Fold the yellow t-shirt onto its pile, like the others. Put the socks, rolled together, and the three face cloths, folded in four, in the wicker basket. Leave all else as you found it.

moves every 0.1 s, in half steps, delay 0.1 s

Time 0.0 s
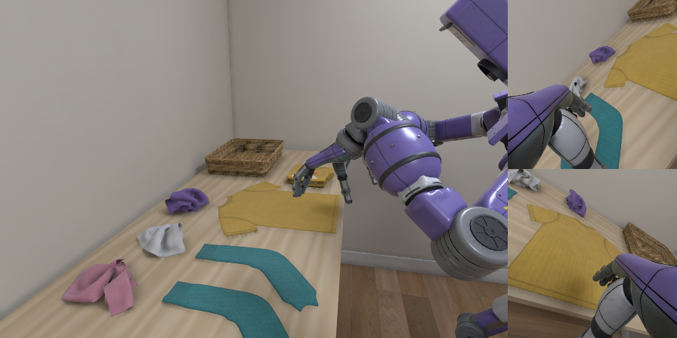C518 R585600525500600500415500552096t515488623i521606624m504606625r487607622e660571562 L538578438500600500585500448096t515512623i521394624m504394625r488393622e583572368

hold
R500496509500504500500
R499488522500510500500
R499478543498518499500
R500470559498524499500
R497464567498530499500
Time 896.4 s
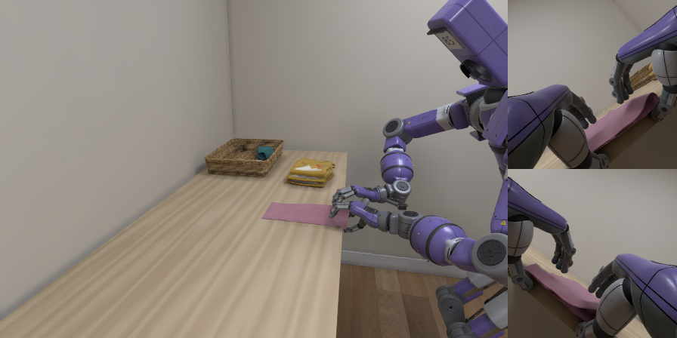C518 R576632530426567495433426495047t515516625i521578626m504578626r487579622e645575594 L569632508440567544554574461048t515485624i521422625m504421625r488421622e628605405

R504498500t500504500i500494500m500494500r500495500 L504498497t500497500i500505500m500505500r500505500
R504500500t500504500i500494500m500494500r500495500 L504500497t499497500i500505500m500505500r500505500
R504498500t500505500i500494500m500494500r500495500 L504500497t499497500i500504500m500505500r500505500
R506500501t500505500i500494500m500494500r500495500 L505500496t500496500i500504500m500505500r500505500
Rt500505500i500494500m500494500r500495500 L505500496i500504500m500505500r500505500
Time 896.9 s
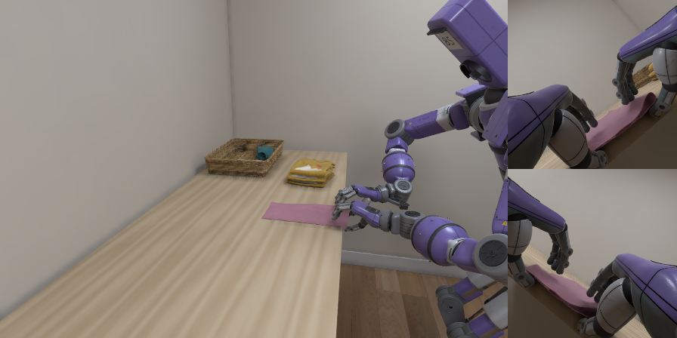C518 R577631530426567495433426495032t515522625i521569626m504568626r487571622e648577595 L570632507440567544554574461036t515480624i521429625m504429625r488429622e628604404

R504500500t500505500i500494500m500494500r500495500 L504498497t500496500i500504500m500505500r500505500
R504498500t500505500i500494500m500494500r500495500 L504498497i500504500m500505500r500505500
Rt500506500i500494500m500494500r500495500 L504500497t500496500i500504500m500505500r500505500
R504498500t499506500i500494500m500494500r500495500 L504500497i500504500m500505500r500505500
Rt499506500i500493500m500494500r500495500 L504498497t500496500i500504500m500505500r500505500
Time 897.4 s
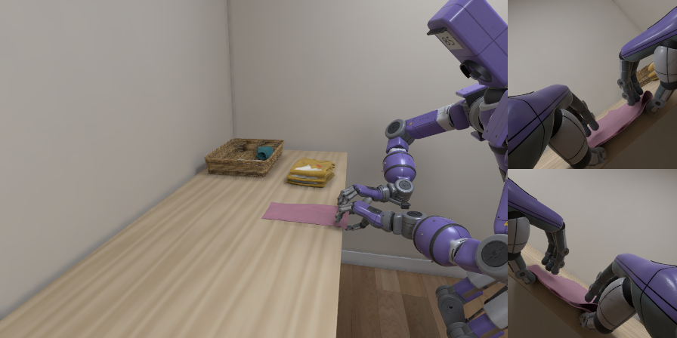C518 R578631530426567495433426495015t516530625i521560626m504559626r487563622e648577595 L571631506440567544554574461023t515475624i521435625m504437625r488436622e629604403

R504498500t500506499i500493499m500494499r500495500 L504498497t500496500i500505500m500505500r500505500
R504500500t500506499i500493499m500494499r500495500 L504500497t500496500i500505500m500505500r500505500
R504500500t500506500i500494500m500494500r500495500 L504500497t500496500i500505500m500505500r500505500
R504500502i500495500r500494500 L504498497t500496500i500505500m500505500r500505500
R504498502t500507499i500494498m500494499r500494500 L501498498t500496500i500505500m500505500r500505500
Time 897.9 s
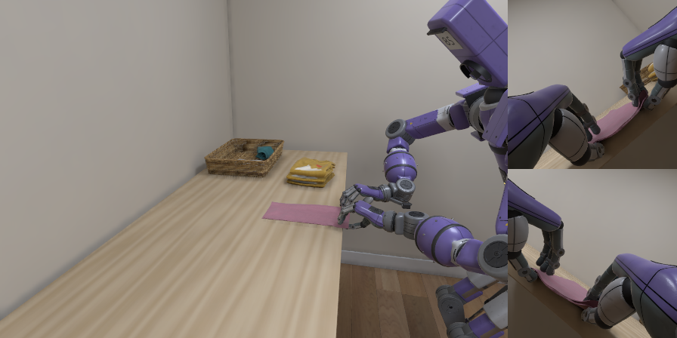C518 R579631530426567495433426495002t515535625i521552626m504552626r487555622e649577595 L572631506440567544554574461010t515469624i521442625m504445625r488444622e630604402

R504498500t500508499i500496499m500497499r500494500 L497496501t500496500i500505500m500505500r500505500
Rt501515496i499494498m500495498r500495500 L495496502t500496500i500505500m500505500r500505500
Rt502524492i498490496m500492496 L495494502t500496500i500505499m500505499r500505500
Rt503529489i498485494m501490495 Lt500495500i500506498
Lt500494500i500505499
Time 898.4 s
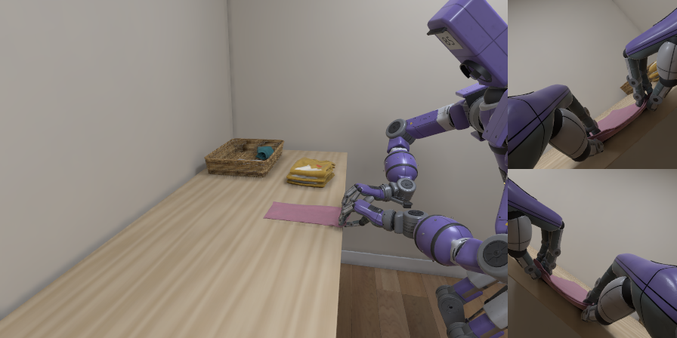C518 R580630531426567495433426495000t514536626i521551626m503550627r487547622e649577596 L571630506440567544554574461001t515466625i521449626m504451626r488452622e629604402

Lt500495498i500502499
Lt501486495i499508497m501505498
Lt502478492i498513495m501508497
Lt502475490i498514494m501508496
Lt502475491
hold
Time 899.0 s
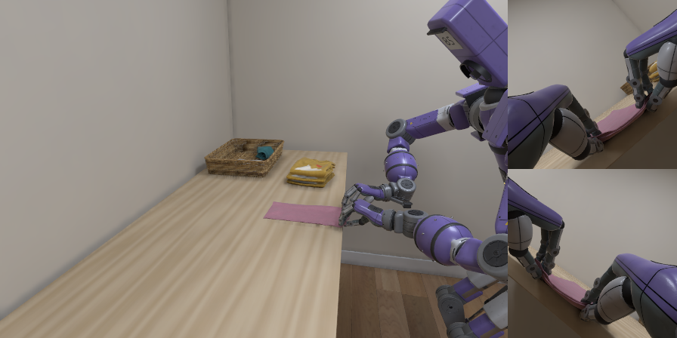C518 R580630531426567495433426495000t517536626i524550626m506551627r487547622e649577596 L571630506440567544554574461000t515465625i520450626m504452626r488453622e629604402

hold
R499488502497500496500 L498488499500500496500
R495474502498500492500 L497474501499500493500
R492456502498500487500e498460517 L497456501497500489500
R489440503497500485500e497446519 L497444501494500485500
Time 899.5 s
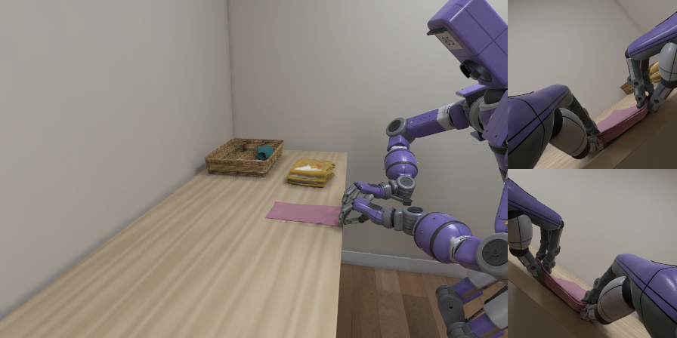C518 R579628531428569494431427496000t517536626i524549625m506551627r487547622e650575597 L571628506442568544556573461000t515464625i519449626m505452626r488453622e628602402

R488434505497500485500e500442521 L497438501495500484500
R488434505496500486500e503446520 L496438503496498486500
R490436506494500485500e504446518 L495438502496498486500
R490434506494500485500e504444514 L494436503496500486500
R492436507496502486500e505446512 L493436505497500485500
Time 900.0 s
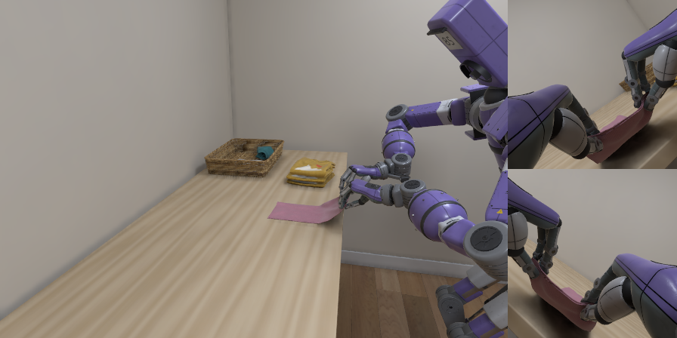C518 R577613532437577491423437498000t517536626i524549625m506551627r487547622e650561602 L570613506450577540565564459000t515464625i519449626m505452626r488453622e618595401

R492436507495502488500e506446510 L492436507497498485500
R492438507495502488500e505446507 L492438507498498487500
R492436507495502488500e508448507 L492438507497500489500
R492436507495502488500e509446505 L491436509498500487500
R492440507497500489500e512448507 L489438508498498487500
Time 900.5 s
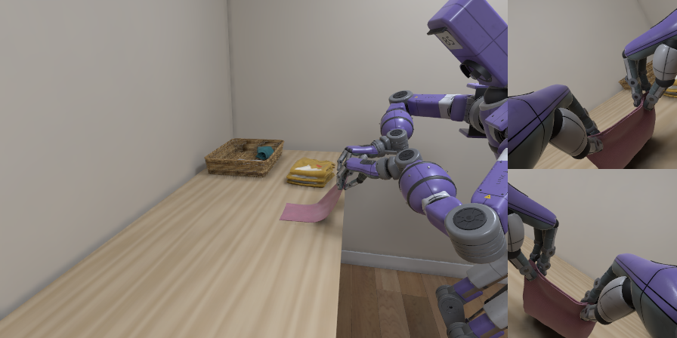C518 R575596533446584489416446502000t517536626i524549625m506551627r487547622e652547605 L569596508460583538572554457000t515464625i519449626m505452626r488453622e608586404

R491438509497500489500e511446501 L488436509498498487500
R491438509497502489500e513448501 L489438508497500489500e475480516
R491436509496502491500e515450501 L491436509499500490500e466460525
R491438509496500491500e516454500 L491438509499498490500
R492440510495500488500e517454498 L490438510497498489500
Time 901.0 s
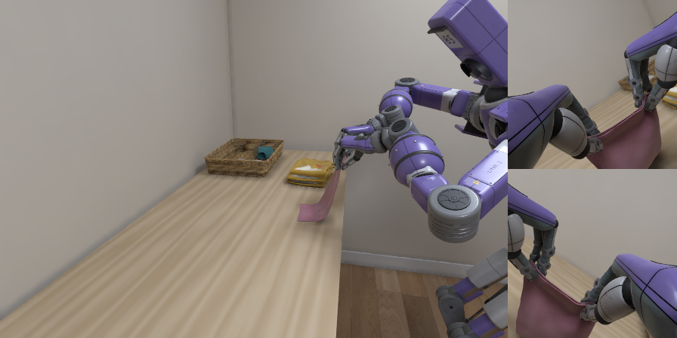C518 R573580535454588486411454504000t516536626i524549625m506551627r487547622e655533605 L566580510469588536578546457000t515464625i519449626m505452626r488453622e599578411

R491436509496500491500e516450495 L490436510499500490500
R491438509496500491500e515458494 L491438509499500490500
R490438510496500491500e515462494 L491438509499500490500
R492436511496500491500 L490436510499500490500
R492438511496500491500e509478496 L490440510499500490500
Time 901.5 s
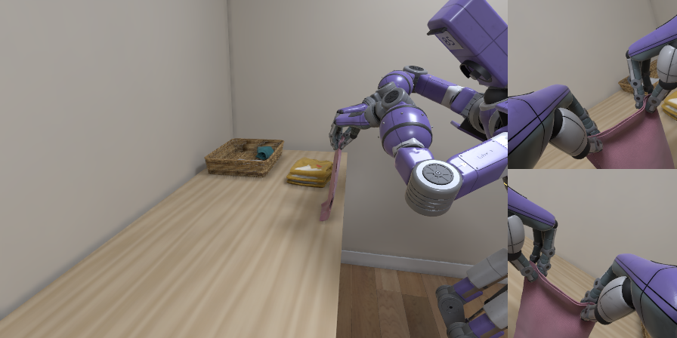C518 R571564537462591482407463506000t516536626i524549625m506551627r487547622e659522604 L564564512477591535582537457000t515464625i519449626m505452626r488453622e591566419

R492438511496500491500e505486496 L490438510499500490500
R491440513498500492500e503484495 L492438511498500492500
R491438513498500492500e497492496 L491438513499500493500
R491438513498500492500e496492495 L491438513499500493500
R491442513498498492500e495488493 L489442512499500493500
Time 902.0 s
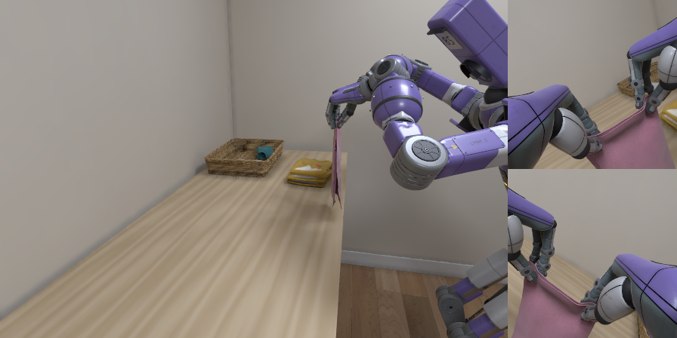C518 R569547540469593479405470507000t516536626i524549625m506551627r487547622e660517603 L562548515485593534585530456000t515464625i519449626m505452626r488453622e586555427

R491440513497498494500e491490491 L490440510499500493500
R492452510497500494500e487502495 L492452510499502493500
R495466509 L495466509
R497482505499500497500 L497480505
R499494502
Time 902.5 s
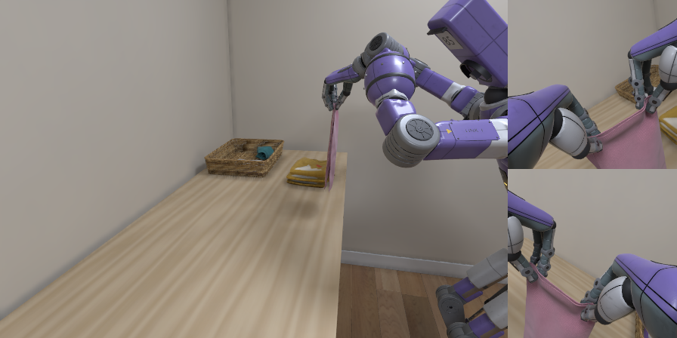C518 R567534543475594477403476507000t516536626i524549625m506551627r487547622e658516601 L560535518491594533586524455000t515464625i519449626m505452626r488453622e584545434

hold
hold
hold
hold
hold
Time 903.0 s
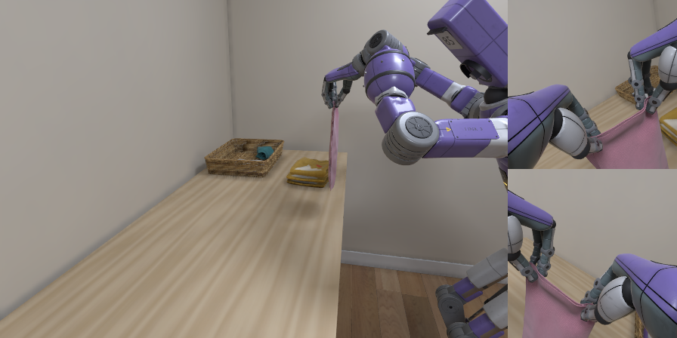C518 R567534544476594477403477507000t516536626i524549625m506551627r487547622e657516601 L560534518491594533586524455000t515464625i519449626m505452626r488453622e584545435

hold
hold
hold
hold
B501498500
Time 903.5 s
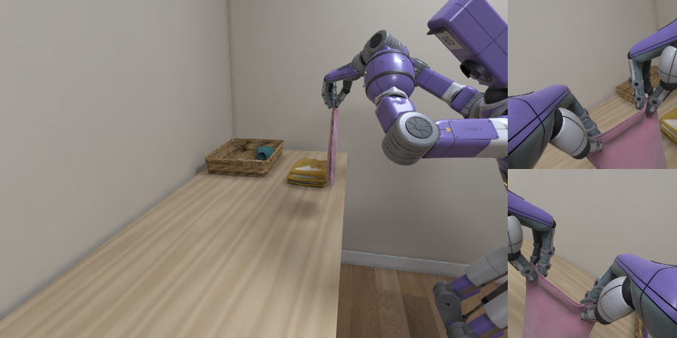C518 R567534544476594477403477507000t516536626i524549625m506551627r487547622e657516601 L560534518491594533586524455000t515464625i519449626m505452626r488453622e584545435

B503495500
B506491500
B508487500
B509484499
B511481499
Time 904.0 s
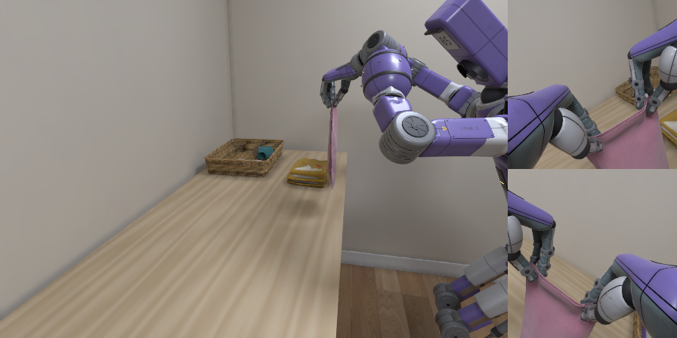C518 R566534547476594477403477507000t516536626i524549625m506551627r487547622e656516605 L559534522491594533586524455000t515464625i519449626m505452626r488453622e583545438

B513479499
B515476500
B516473499
B518470499
B520468499
